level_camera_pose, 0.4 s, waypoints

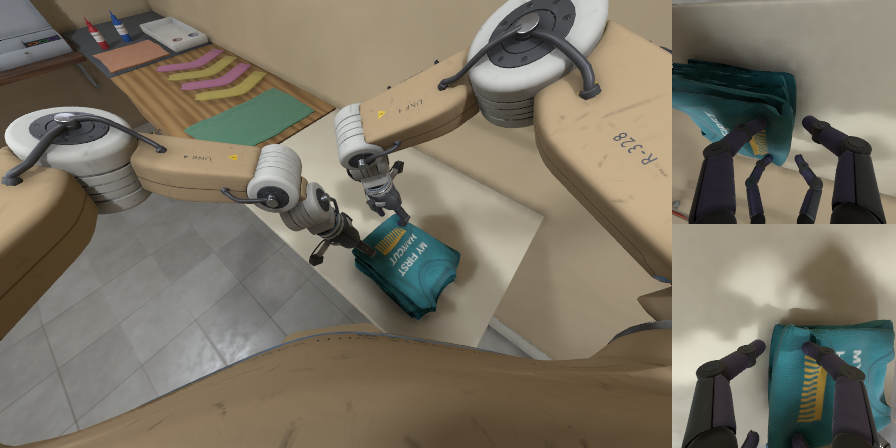R 148 501 339, 37 92 8, 71 -23 -67, 42, tips 0 -30 146, 0 29 147. L 60 502 254, 47 87 14, -70 27 66, 42, tips 0 30 146, 0 -28 147. Base. Head -7 57. Camera 1392, 0 84 54, 100 0 0
R537625335537592508571477433042t500500500i500500500 L515625313547587514430527566042t500500500i500500500 B500500500 E500500

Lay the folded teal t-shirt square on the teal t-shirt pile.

R536625336533594512572484432054t500494500i500506500 L514624314542589519428519567054t500506500i500493500
